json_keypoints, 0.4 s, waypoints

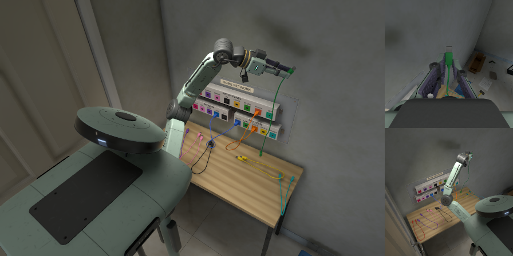R 705 -251 646, 50 -78 -38, -84 -54 0, 15. Base. Camera -167 -499 1123, 59 48 -65, 59 -81 -6
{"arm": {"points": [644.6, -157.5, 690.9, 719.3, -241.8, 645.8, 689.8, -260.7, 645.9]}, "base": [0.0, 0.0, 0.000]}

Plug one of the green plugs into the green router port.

{"arm": {"points": [644.5, -157.5, 690.9, 712.9, -245.8, 645.9, 696.1, -256.6, 645.9]}, "base": [0.2, 0.0, 0.000]}
